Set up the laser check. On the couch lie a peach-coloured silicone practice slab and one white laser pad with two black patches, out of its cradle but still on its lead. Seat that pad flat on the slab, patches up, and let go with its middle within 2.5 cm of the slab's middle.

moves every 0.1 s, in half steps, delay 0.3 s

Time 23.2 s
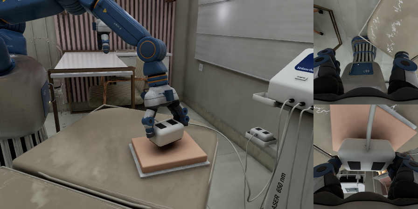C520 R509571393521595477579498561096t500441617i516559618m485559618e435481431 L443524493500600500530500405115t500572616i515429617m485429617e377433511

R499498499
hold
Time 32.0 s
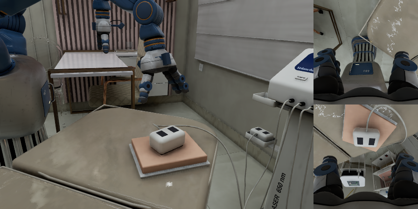C520 R506544398521595477579497561115t500429616i515571617m485570617e427462435 L443524493500600500530500405115t500572616i515429617m485429617e377433511

hold
hold
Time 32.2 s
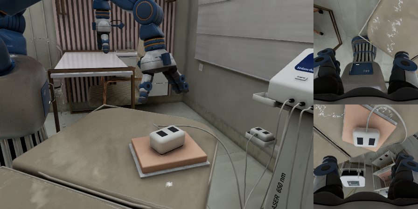C520 R506544398521595477579497561115t500429616i515571617m485570617e427462435 L443523493500600500530500405115t500572616i515429617m485429617e377433511

done
